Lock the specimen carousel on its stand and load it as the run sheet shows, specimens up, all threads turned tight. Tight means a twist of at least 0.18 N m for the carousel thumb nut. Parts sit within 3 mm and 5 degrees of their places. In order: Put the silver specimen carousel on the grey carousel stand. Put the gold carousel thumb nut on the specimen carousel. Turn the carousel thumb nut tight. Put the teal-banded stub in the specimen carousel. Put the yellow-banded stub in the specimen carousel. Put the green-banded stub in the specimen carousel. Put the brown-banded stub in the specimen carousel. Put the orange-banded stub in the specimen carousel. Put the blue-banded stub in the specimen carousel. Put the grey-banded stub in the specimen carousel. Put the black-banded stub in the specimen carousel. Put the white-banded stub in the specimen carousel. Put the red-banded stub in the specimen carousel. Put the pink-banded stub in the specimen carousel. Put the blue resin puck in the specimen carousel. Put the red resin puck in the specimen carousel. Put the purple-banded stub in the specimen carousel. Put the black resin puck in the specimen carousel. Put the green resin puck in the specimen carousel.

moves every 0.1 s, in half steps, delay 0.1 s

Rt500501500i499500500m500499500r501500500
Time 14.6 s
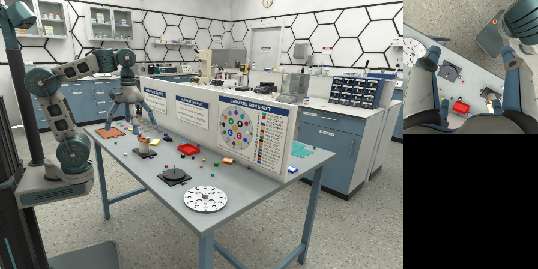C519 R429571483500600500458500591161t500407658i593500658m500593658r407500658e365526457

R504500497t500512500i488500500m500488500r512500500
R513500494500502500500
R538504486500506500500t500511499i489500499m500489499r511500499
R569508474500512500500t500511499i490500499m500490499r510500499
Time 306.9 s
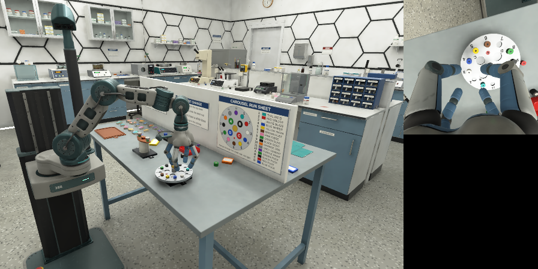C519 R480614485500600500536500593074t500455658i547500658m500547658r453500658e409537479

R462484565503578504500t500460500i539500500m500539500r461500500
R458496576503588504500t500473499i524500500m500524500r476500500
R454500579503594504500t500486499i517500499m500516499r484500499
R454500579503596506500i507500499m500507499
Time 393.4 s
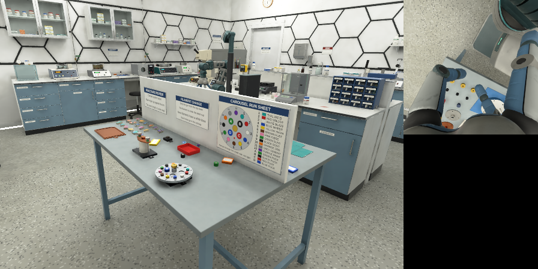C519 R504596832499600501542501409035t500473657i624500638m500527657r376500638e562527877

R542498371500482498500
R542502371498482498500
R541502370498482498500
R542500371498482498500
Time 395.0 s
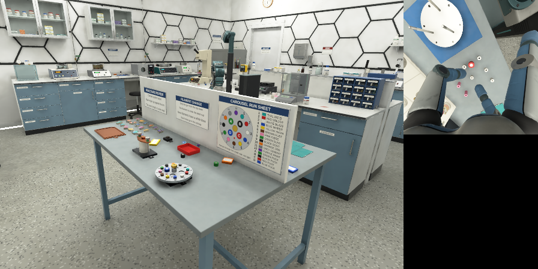C519 R536601730500600501580501440035t500473657i624500638m500527657r376500638e535528801

R503576483
R499554496
R498530500
hold
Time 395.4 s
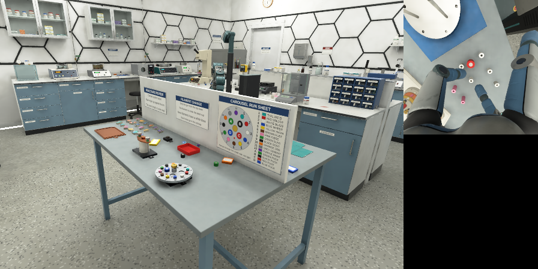C519 R537617724500600501581501442035t500473657i624500638m500527657r376500638e536531793

hold
hold
R500500500
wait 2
R499506508
R498514514
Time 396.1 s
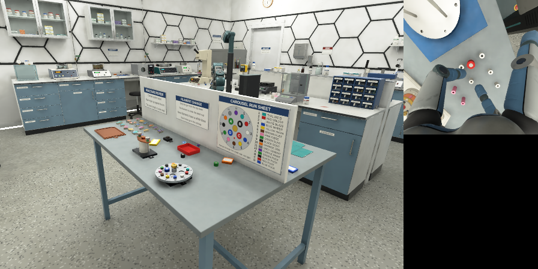C519 R537618724500600500581500442035t500473657i624500638m500527657r376500638e536532793

R495532521
R495550521
R498558514
R501556504
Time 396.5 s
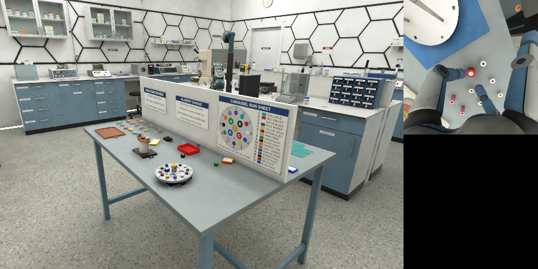C519 R536626728500600500581500442035t500473657i624500638m500527657r376500638e535532794

R500540500
R500522500
R500508502
hold
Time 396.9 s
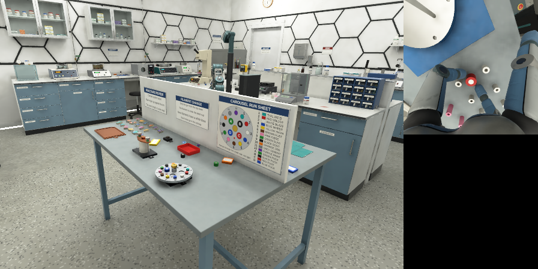C519 R536633728500600500581500442035t500473657i624500638m500527657r376500638e535534792

hold
hold
Rt500510500m500490500
Rt500502499m500496498r501500500
Rt500503500m500497500r500500499
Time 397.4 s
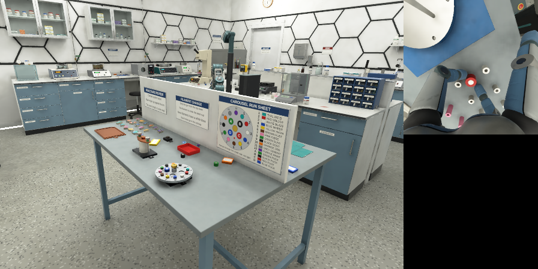C519 R537634728500600500581500442026t500478657i624500638m500523657r376500638e535534792

Rt500504500m500496500r499500499
Rt500504501m500497501
Rt500502500m500499500
Rt500502499m500496498r502500502
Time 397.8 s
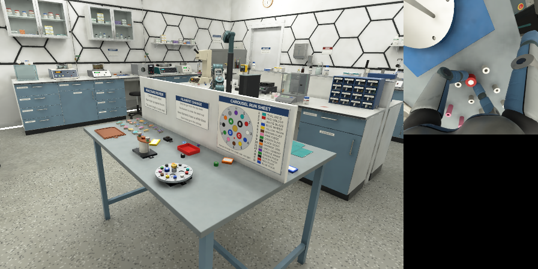C519 R537634728500600500581500442022t500480658i624500638m500521658r375500637e535534792

Rt500505497i497500503m500491496r506500505
Rt500507496i493500506m500488494r507500506
Ri493500506r507500506
Rt500507497i493500505m500488494r507500505
Ri493500505r507500505
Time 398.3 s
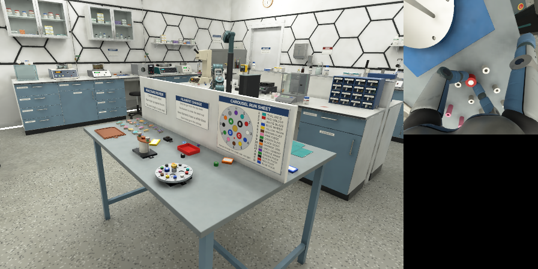C519 R537634728500600500581500442020t500481657i618500643m500520657r382500643e535534792

Ri493500505r507500505
Ri493500505r507500505
Ri493500505r507500505
Ri503500498r496500497
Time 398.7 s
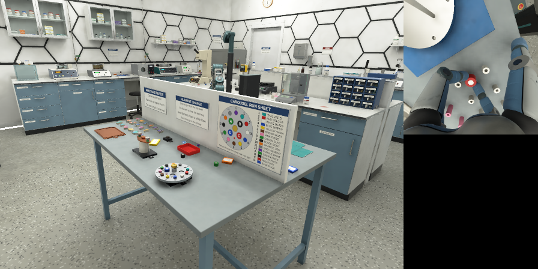C519 R537634728500600500581500442020t500481657i611500648m500519657r389500648e535534792

Ri503500498r495500497
Ri502500498
Ri502500498r496500497
Ri503500498r498500498
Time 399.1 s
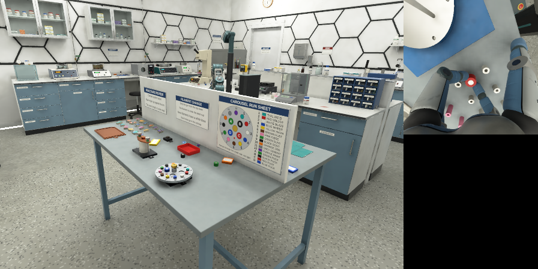C519 R537634728500600500581500442020t500481657i611500649m500519657r388500648e535534792

Ri505500496
Ri505500496r497500498
hold
hold
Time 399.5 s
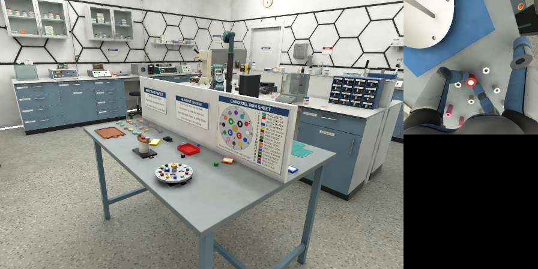C519 R537634728500600500581500442020t500481657i615500645m500519657r385500646e535534792

hold
R500494500
R500484500
R500462500
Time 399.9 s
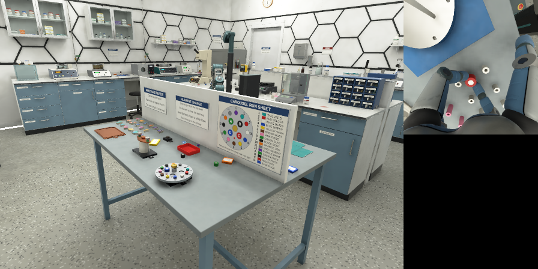C519 R536633728500600500581500442020t500481657i617500644m500519657r383500644e535534792

R500440500
R497420509500506500500
R491406522500516500500
R480400550500534500500
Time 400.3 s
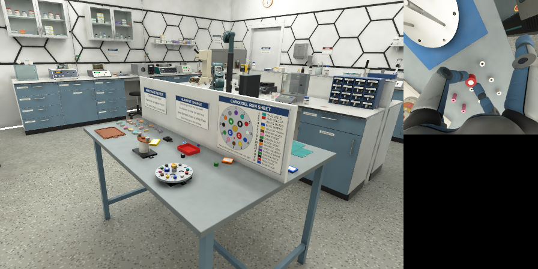C519 R536619729500600500580500439020t500481657i617500644m500519657r383500644e535531796

R471402580500552500500
R462404604502568498500
R456408615502576498500
R455428619502580500500
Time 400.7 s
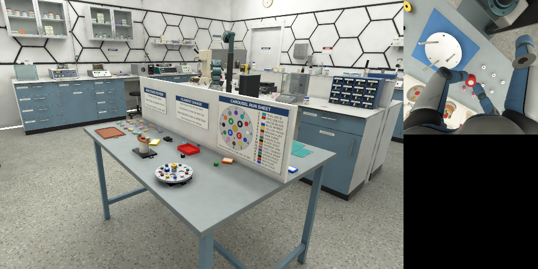C519 R530598747500600499549499413020t500481657i617500644m500519657r383500644e533525816

R455450621502582500500
R455474621504582499500
R453490621504582497500
R455500621502582498500
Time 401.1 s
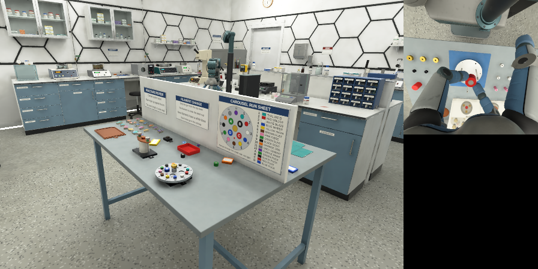C519 R520589772500600499492499400020t500481657i617500644m500519657r383500644e534523841

R455502621502582500500
R455504619502580500500
R455510619502580500500
R455526621502580500500
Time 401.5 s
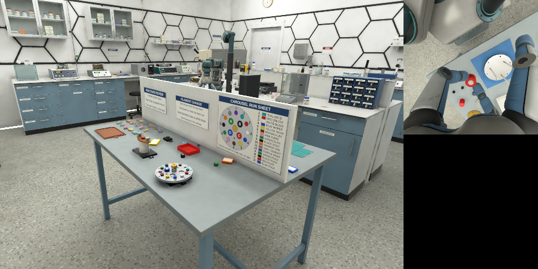C519 R511590798500600499437499422020t500481657i617500644m500519657r383500644e542525861

R457540619502580500500
R456534617502580500500
R456520615502578500500
R460508604502570500500
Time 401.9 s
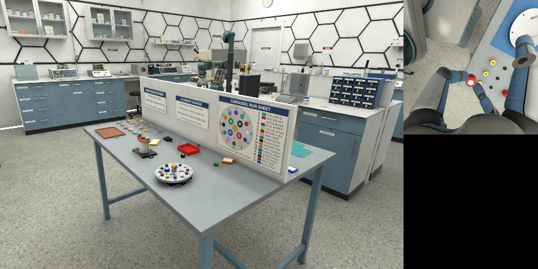C519 R502596823501600499404500471020t500481657i617500644m500519657r383500644e554526871

R468502586502558500500
R479498554502538502500
R488498528502520502500
hold
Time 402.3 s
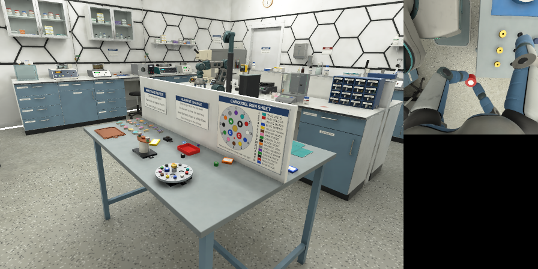C519 R496597839501600499400501508020t500481657i617500644m500519657r383500644e560526870

R498500500
hold
hold
hold
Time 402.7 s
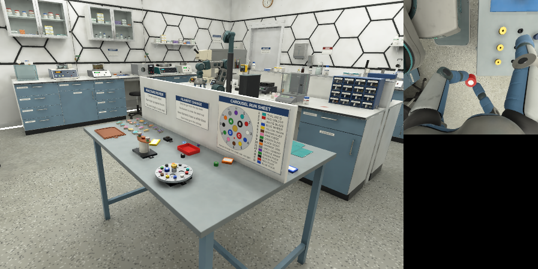C519 R496597840501600500400501510020t500481657i617500644m500519657r383500644e560526870

hold
B503500500
B512500500
R498500502 B524500500
B536500500
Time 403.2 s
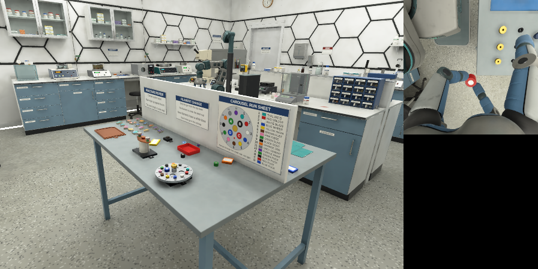C519 R495597841500600500400500509020t500481657i617500644m500519657r383500644e559526872

B546500501
B554500501
B560500501
B563500500
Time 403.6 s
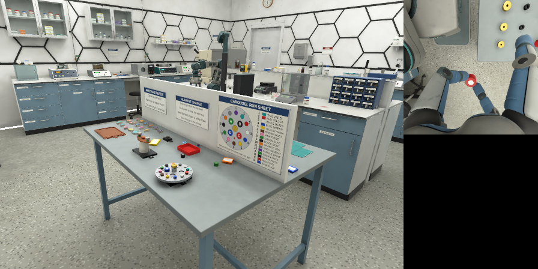C519 R482597856500600500400500509020t500481657i617500644m500519657r383500644e547526887

B562500500
B558500500
B553500501
B545500501
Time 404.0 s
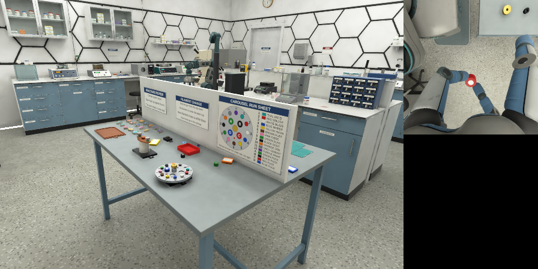C519 R467597875501600500400501509020t500481657i617500644m500519657r383500644e530526908

B535500500
B523500500
B511500500
B505500503
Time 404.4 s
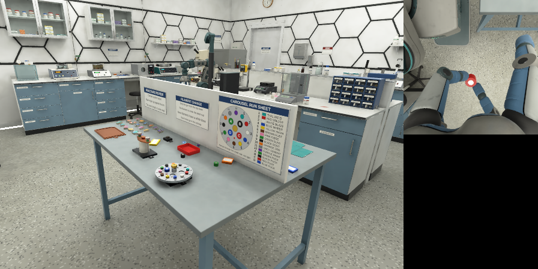C519 R455597890501600500400501509020t500481657i617500644m500519657r383500644e520526920

B506500508
B512500515
B519501522
B525501529
